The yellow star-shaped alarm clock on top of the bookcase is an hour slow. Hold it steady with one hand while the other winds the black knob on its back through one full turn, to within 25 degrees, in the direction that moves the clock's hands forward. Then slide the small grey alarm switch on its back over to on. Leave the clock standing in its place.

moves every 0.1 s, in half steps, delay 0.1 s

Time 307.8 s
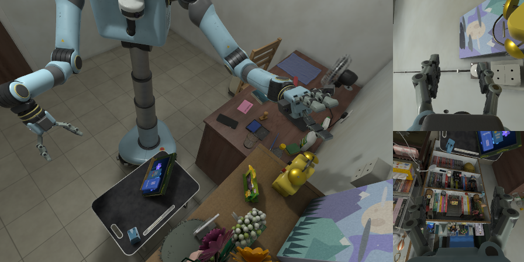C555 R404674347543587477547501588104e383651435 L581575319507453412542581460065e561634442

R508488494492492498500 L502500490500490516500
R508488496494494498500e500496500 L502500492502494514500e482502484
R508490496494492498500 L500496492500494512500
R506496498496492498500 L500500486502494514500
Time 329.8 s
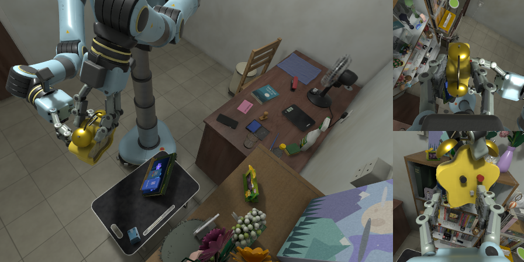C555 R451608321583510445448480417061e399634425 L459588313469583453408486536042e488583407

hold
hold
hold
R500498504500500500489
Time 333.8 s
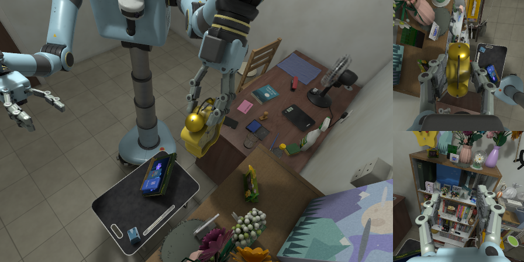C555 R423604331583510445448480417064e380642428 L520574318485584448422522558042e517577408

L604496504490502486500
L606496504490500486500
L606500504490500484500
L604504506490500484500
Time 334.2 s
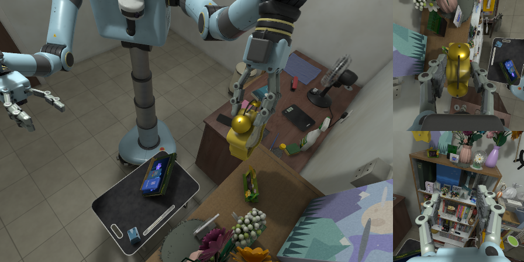C555 R423604331583510445448480417063e380642428 L543574318493581442425535557042e527578410

L598518504490500484500
L590536500492502484500
L564556490496506486500
L530570478498512488500
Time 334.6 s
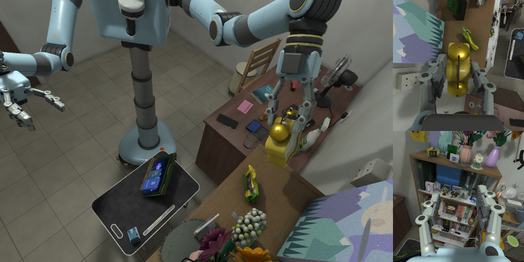C555 R423604331583510445448480417064e380642428 L560580318501578438430545556042e535583412

L508570472500512492500
L506556478
L510536486
L512524490498500500500
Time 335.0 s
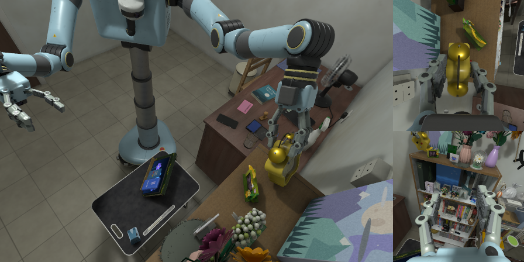C555 R423605331583510445448480417064e380642428 L564594312500578438436548560042e537588412

L510514494
L504508496
L500502498
hold
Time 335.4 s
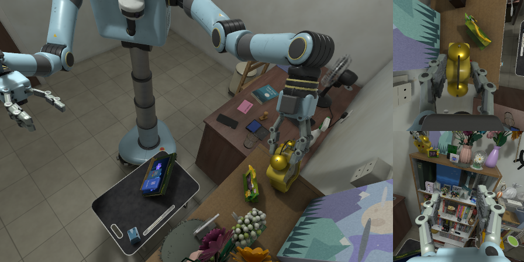C555 R423604331583510445448480417064e380642428 L566597311500578437436548560042e537588412

hold
hold
L500500502500500500511
hold
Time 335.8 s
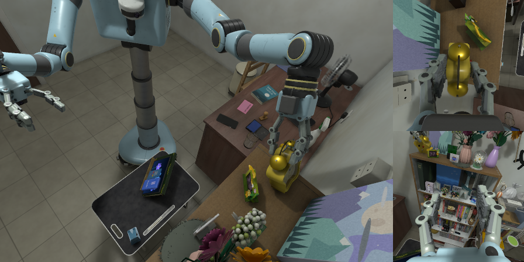C555 R423604331583510445448480417063e380642428 L566597311500578437436548560042e537588412

hold
hold
L500498500
L506490492498500496500
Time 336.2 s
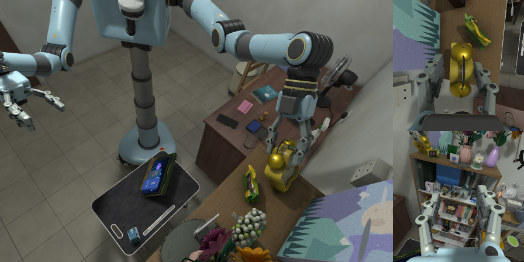C555 R423604331583510445448480417064e380642428 L566597311500578437436548560053e537589412

L512484484494500490500
L514484484492500488500
L512488486490500488500
L514490488490498488500
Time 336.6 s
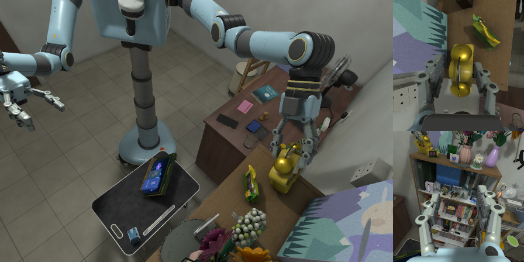C555 R423604331583510445448480417064e380642428 L568595308505575434440555558053e537585412

L514492490490498490500
L512492490488500490500
L510492492488500490500
L506496496
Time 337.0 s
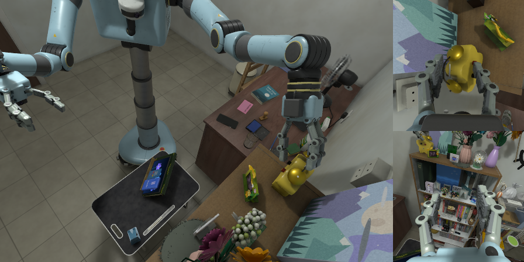C555 R423604331583510445448480417064e380642428 L571593305511569428444564553053e537589412

L502498498498500498500
hold
hold
L502490504500500498511
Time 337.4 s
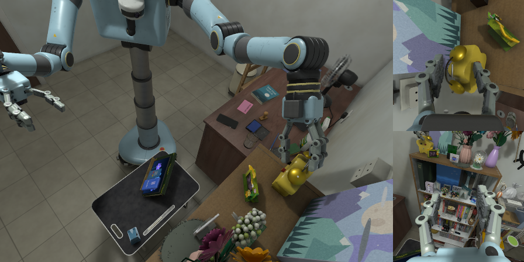C555 R423604331583510445448480417064e380642428 L571593304513567427445566552053e537590412

L504482508
L500472522498500500500
L494466536498500500500
L490460546498500498500
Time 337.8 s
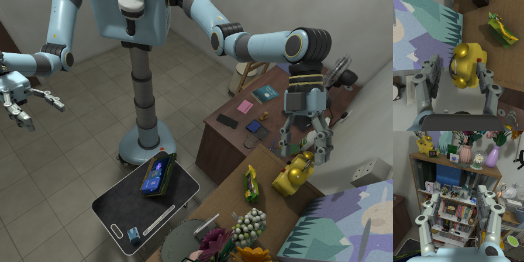C555 R423604331583510445448480417064e380642428 L571589307513567427446567551064e537591412

L488456552498500498500
L488456554498500498500
L490460548
L492470538500500498500
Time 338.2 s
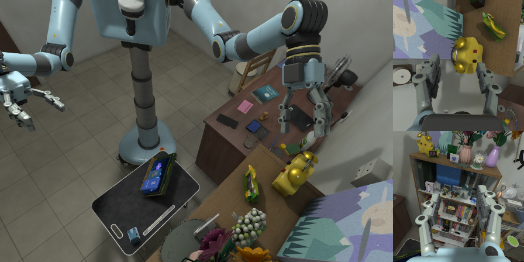C555 R423604331583510445448480417064e380642428 L569580318515565425447569549064e540598414

L494480526
L496490514
hold
hold
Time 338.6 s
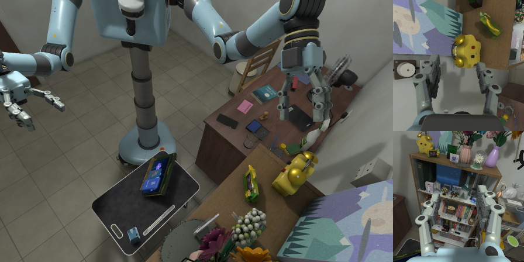C555 R423604331583510445448480417063e380642428 L568576323515565425448569549064e541600414

hold
hold
hold
hold
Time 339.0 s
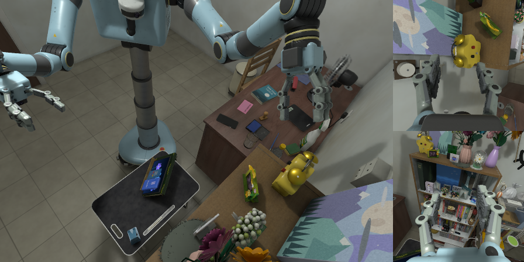C555 R423604331583510445448480417064e380642428 L568576323515565425448569550064e541600414

hold
hold
hold
hold
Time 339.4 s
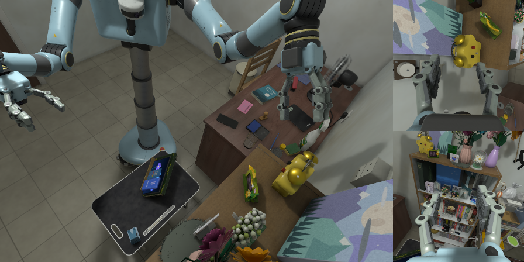C555 R423604331583510445448480417063e380642428 L568576323515565425448569550064e541599414

hold
hold
hold
hold
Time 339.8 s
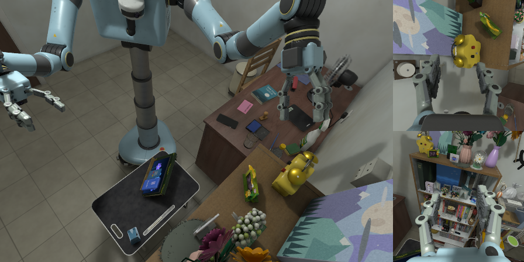C555 R423604331583510445448480417064e380642428 L568576323515565425448569550064e541599414

hold
hold
hold
hold
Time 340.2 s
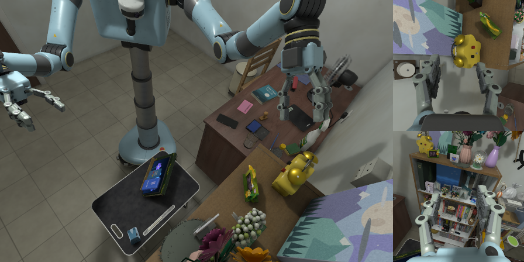C555 R423604331583510445448480417063e380642428 L568576323515565425448569550064e541599414

done
